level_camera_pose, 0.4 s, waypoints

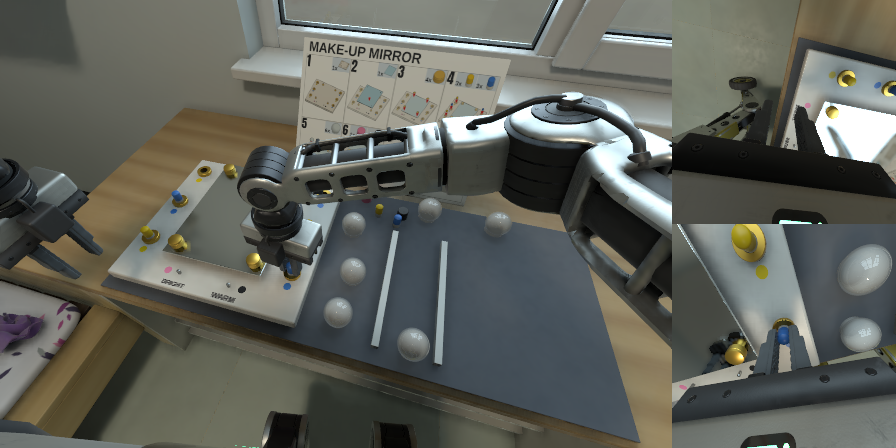R -80 449 257, 0 100 0, 93 0 -37, 14. L -363 355 215, -1 100 -1, 29 1 96, 30. Base. Head 5 52. Camera 511, 0 79 62, 100 0 0
R480612314500600500593500463014 L409589304499600499529501596030 B500500500 E500500

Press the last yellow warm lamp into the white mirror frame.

R480610314500600501593500463030 L410589304499600499529501596030
